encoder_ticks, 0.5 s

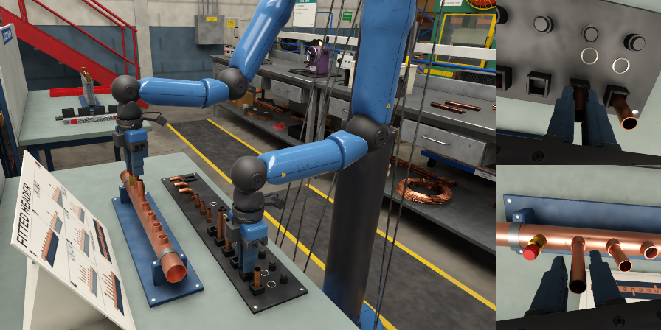R joints -11 27 72 0 -99 -9, 585 -116 150, 0 0 -100, -35 94 0, 29. L joints 6 -7 95 0 -88 0, 389 247 35, 0 0 -100, -10 100 0, 15. Torso joints 839. Base. Camera 647 860 555, -36 -85 -38, -93 38 2
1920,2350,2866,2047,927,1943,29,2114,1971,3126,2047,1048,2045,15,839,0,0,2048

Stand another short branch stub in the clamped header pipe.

1922,2313,2911,2047,921,1941,32,2113,1965,3177,2047,1004,2046,0,839,0,0,2048
